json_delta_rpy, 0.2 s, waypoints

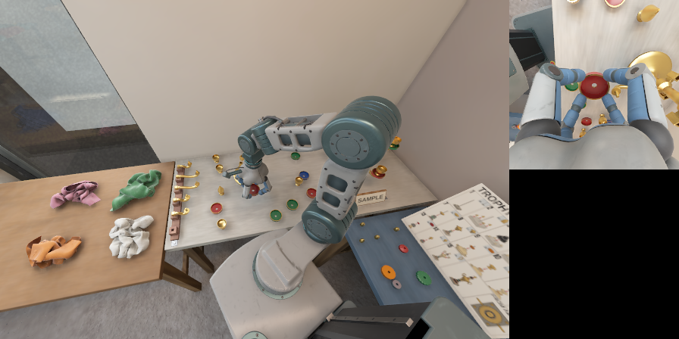R 343 -90 937, 1 1 -100, 54 -84 0, 49, tips 0 -34 157, 34 0 157, 0 35 157, -34 0 157. Base. Head -33 51. Camera 4 121 1549, 53 -34 -77, -54 -84 0

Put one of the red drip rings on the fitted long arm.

{"arm": {"position": {"x": 29.2, "y": -31.7, "z": 26.6}, "rotation": {"roll": -0.7, "pitch": -0.2, "yaw": 0.0}, "grip": 0.22, "thumb": {"thumb_x": 0.0, "thumb_y": 11.6, "thumb_z": -4.0}, "index": {"index_x": -16.4, "index_y": 0.0, "index_z": -5.9}, "middle": {"middle_x": 0.0, "middle_y": -19.3, "middle_z": -7.7}, "ring": {"ring_x": 16.5, "ring_y": 0.0, "ring_z": -5.9}}, "base": {"forward": 0.2, "left": 0.0, "turn_left": 0.0}, "head": {"pan": 0.1, "tilt": 0.0}}
